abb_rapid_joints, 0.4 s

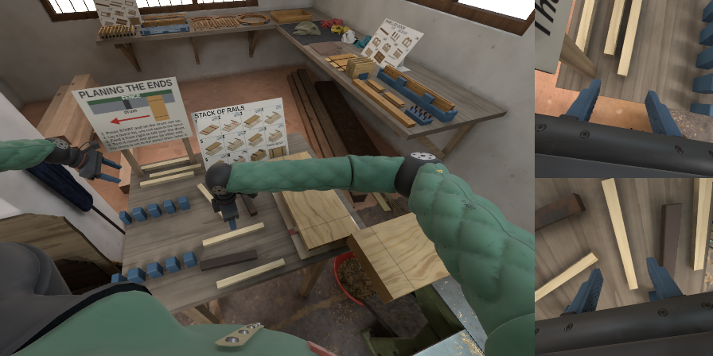R joints 69 3 -100 107 67 -86 -19, 478 258 914, 0 0 -100, -82 -58 0, 61. L joints 70 95 -105 89 132 -40 88, 551 793 900, 38 -38 -84, -82 -55 -13, 62. Torso joints 824. Base. Head 16 49. Camera 135 31 1580, 63 18 -76, 27 -96 0
T_ROB_R: MoveAbsJ [69.1,3.2,-99.6,106.5,66.6,-86.0,-19.4], vmax, fine, tool0;
T_ROB_R: g_MoveTo 61.0;
T_ROB_L: MoveAbsJ [70.3,94.6,-105.2,89.4,132.2,-40.1,87.9], vmax, fine, tool0;
T_ROB_L: g_MoveTo 62.1;
Set_torso [823.8];
Set_base [0.0,0.0,0.0];
Set_head [15.9,48.8];

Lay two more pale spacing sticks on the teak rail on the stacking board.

T_ROB_R: MoveAbsJ [64.1,2.9,-104.0,100.8,61.2,-81.0,-21.8], vmax, fine, tool0;
T_ROB_R: g_MoveTo 42.2;
T_ROB_L: MoveAbsJ [70.4,86.3,-112.4,84.9,138.9,-33.0,83.4], vmax, fine, tool0;
T_ROB_L: g_MoveTo 42.1;
Set_torso [825.4];
Set_base [-0.1,0.0,0.0];
Set_head [15.8,48.7];
